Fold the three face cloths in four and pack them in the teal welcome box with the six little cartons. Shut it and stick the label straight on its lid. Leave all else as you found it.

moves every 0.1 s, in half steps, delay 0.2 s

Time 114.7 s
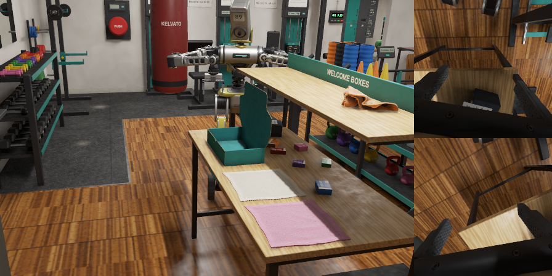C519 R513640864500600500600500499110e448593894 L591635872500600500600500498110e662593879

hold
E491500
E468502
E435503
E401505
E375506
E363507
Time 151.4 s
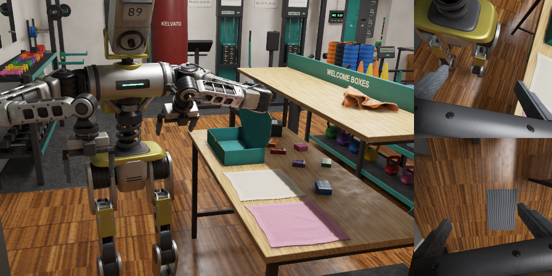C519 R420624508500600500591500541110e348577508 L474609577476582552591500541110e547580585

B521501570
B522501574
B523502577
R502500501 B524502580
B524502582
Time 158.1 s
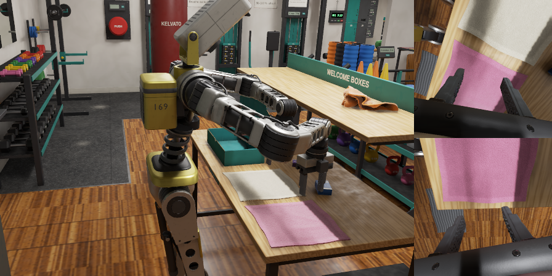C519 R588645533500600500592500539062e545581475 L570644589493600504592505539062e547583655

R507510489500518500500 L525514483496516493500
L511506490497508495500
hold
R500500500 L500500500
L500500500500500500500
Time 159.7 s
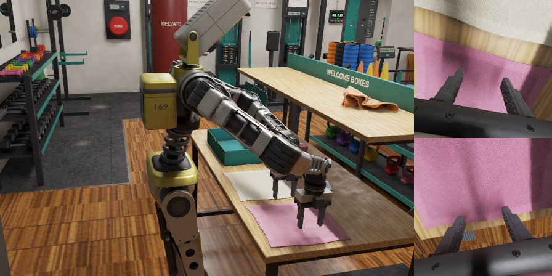C519 R589677533500600500597500523062e549592482 L577677585500600500597500523062e543599644

R500522502 L502522500
R500518502 L500518500
R500514500 L500512500
R500510498 L500510500
hold
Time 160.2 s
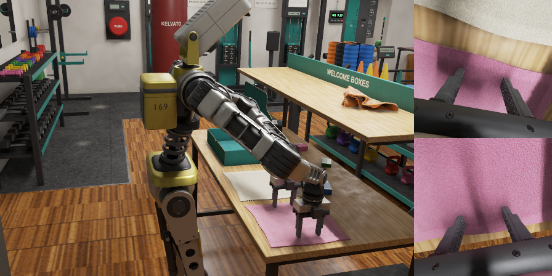C519 R589686534500600500597500523062e549596484 L578686585500600500597500523062e541603640

R500502500500500500497 L500502500500500500497
L500502500
hold
hold
hold
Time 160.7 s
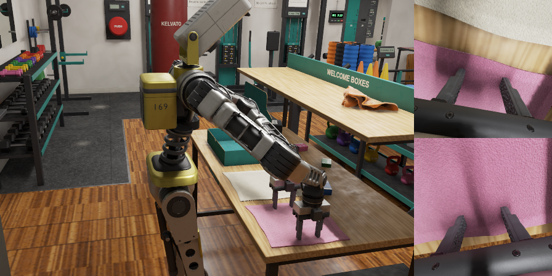C519 R589687534500600500597500523059e549597485 L578687584500600500597500523059e540604640

hold
R500502500
R500502500500500500493 L500504500500500500493
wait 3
R500502500500500500493 L500504500500500500493
hold
R500502500502500500492 L500504500500500500492
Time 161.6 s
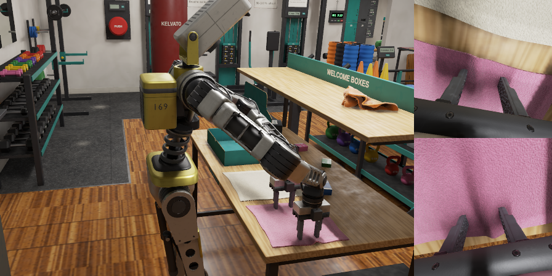C519 R589687534500600500597500523052e549597485 L578687584500600500597500523052e540604640

hold
R500502500500500500500
hold
R500502500500500500492 L500504500500500500492
hold
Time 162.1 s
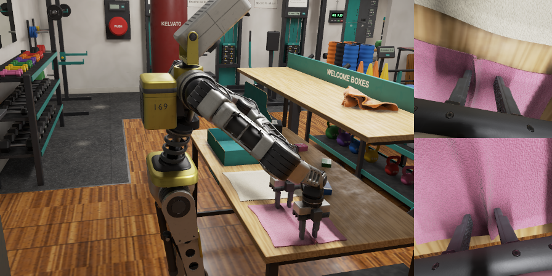C519 R589687534500600500597500523037e549597485 L578687584500600500597500523038e540604640

hold
hold
R500502500500500500493 L500504502500500500493
hold
hold
hold
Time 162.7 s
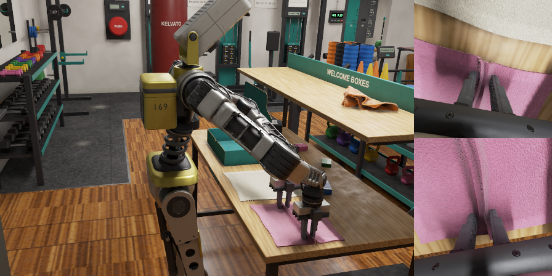C519 R589687534500600500597500523022e549597485 L578687584500600500597500523023e540604640

R502502500500500500492 L500504502500500502492
hold
hold
hold
R500502500500500500494 L500504502500500500494
hold
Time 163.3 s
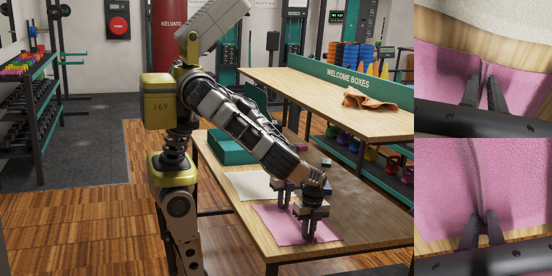C519 R589687534500600500597500523015e549597485 L578687584500600500597500523015e540604640

hold
hold
R500502500500500500495 L500504502502498500495
R500502500500500500495 L500504502502498500495
L500504500500500500500
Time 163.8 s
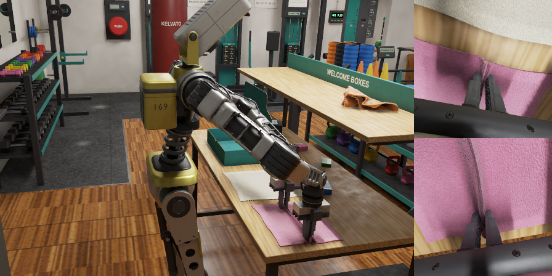C519 R589687534500600500597500523007e549597485 L578687584500600500597500523008e540604640

hold
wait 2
R500492500 L498492501
R500478500 L497480503
R500464502 L497466503
R498458501 L497458503
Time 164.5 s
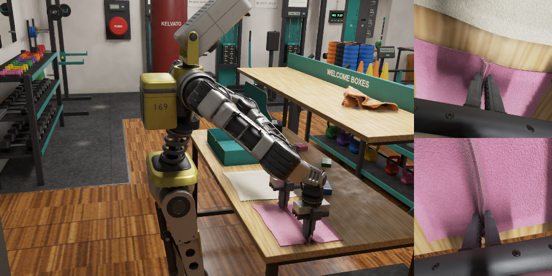C519 R589686534500600500597500523007e549597484 L577686584500600500597500523007e540604640

R496456501 L497454503
R498454501 L495454503e512472517
R498454501 L495454503
R497456503 L497456503
R497456503 L498456501
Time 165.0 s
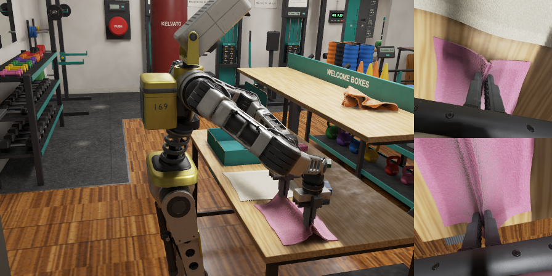C519 R588674534500600500597500523007e548592481 L576674585500600500597500523007e543598645

R496454501 L495456503
R498454501 L495454503
R498456501 L495454503
R498456501 L497456503
R496456501 L498458501
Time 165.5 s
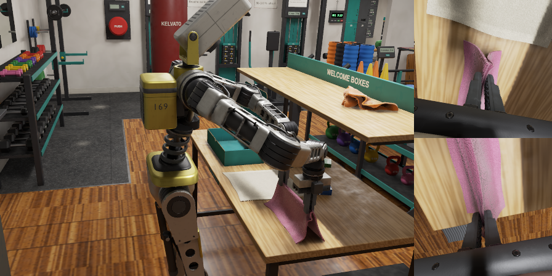C519 R587662535500600500597500523007e547587478 L575662586500600500597500523007e545593650

R496466501 L498466501
R498476501 L498476501
L498488501
hold
R500500500
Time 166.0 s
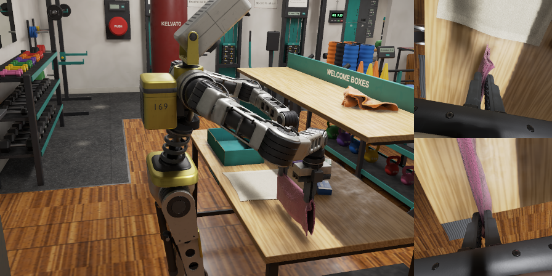C519 R586653535500600500597500523007e546584477 L575653586500600500597500523007e546588652

hold
hold
hold
hold
hold
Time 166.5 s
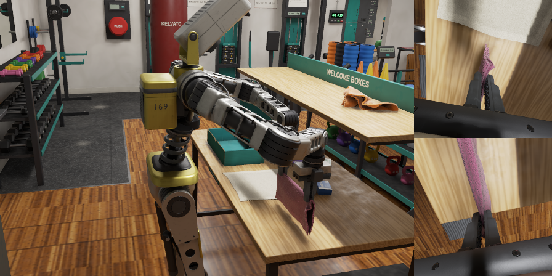C519 R586653535500600500597500523007e546584477 L575653586500600500597500523007e546588652

hold
hold
hold
hold
hold
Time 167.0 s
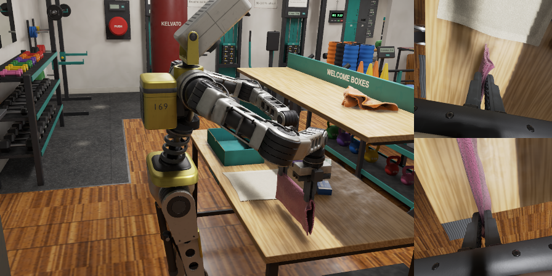C519 R586653535500600500597500523007e546584477 L574653586500600500597500523007e546588652

hold
hold
hold
hold
R525500506 L525500506
R551500512 L551500512e505490487
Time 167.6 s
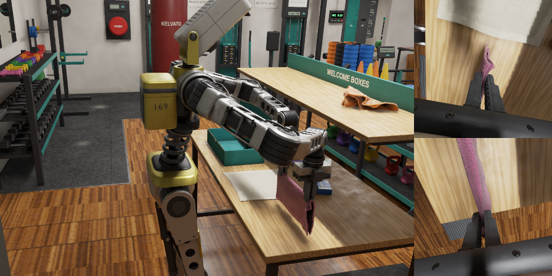C519 R586653535500600500597500523007e546584477 L574653586500600500597500523007e546588652

R566502516 L564502515e507488479
R562502515 L562502515
R545502511 L542504512
R521506505500500498500 L519506505500500498500
R500516500501500496500 L500516500501498496500
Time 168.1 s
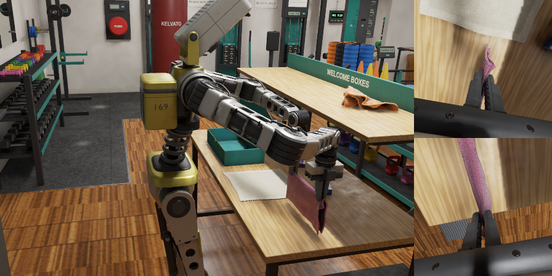C519 R598653538500600500597500523007e553586483 L586653589500600500597500523007e547586648

R489526495501500494500 L488524497501498494500
R483530494501500494500e489498487 L482530496501500494500
R479528495501500494500e487500487 L481530495502500492500
R477528494500500492500e481504483 L476528496502500490500
R475528494502500490500 L474528496502500490500
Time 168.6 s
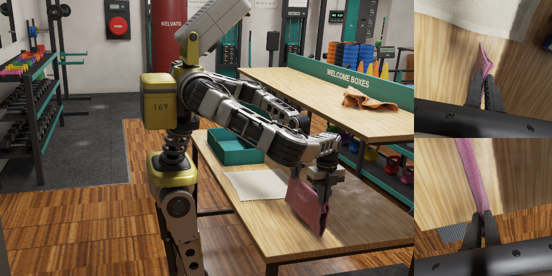C519 R599658538503600501597497523007e553587483 L587658589503600500597497523007e546589648

R473528494502500490500 L473528494502500490500
R469530493502500490500 L469530493502500490500
R467530492502500490500 L467530492502500490500
R467528492502500490500 L467530492502500490500
R469528493502500490500 L469528493504500491500
